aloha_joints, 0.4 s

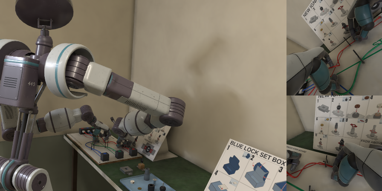R joints 73 50 -99 112 12 -56 133, 637 -121 815, 19 48 -85, 86 -50 -9, 0, tips 24 48 134, 28 65 136, 9 56 79. L joints 35 25 -42 107 11 -70 19, 651 49 817, 13 14 -98, -90 44 -5, 15, tips 24 -33 134, 26 -83 135, 9 -54 92. Torso joints 540. Base. Camera -975 -980 1481, 90 41 -17, 42 -91 6
[0.610, 0.433, -0.737, 1.864, 0.192, -1.224, 0.326, 0.13, 0.024, -0.033, 0.134, 0.026, -0.083, 0.135, 0.009, -0.054, 0.092, 1.272, 0.872, -1.723, 1.952, 0.211, -0.979, 2.330, 0.00, 0.024, 0.048, 0.134, 0.028, 0.065, 0.136, 0.009, 0.056, 0.079, 0.540, 0.000, 0.000, 0.000]

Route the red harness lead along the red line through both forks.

[0.614, 0.430, -0.737, 1.860, 0.193, -1.225, 0.324, 0.13, 0.024, -0.033, 0.133, 0.026, -0.084, 0.135, 0.009, -0.054, 0.093, 1.272, 0.871, -1.723, 1.951, 0.211, -0.979, 2.329, 0.00, 0.025, 0.056, 0.130, 0.029, 0.057, 0.132, 0.009, 0.056, 0.079, 0.540, 0.000, 0.000, 0.000]
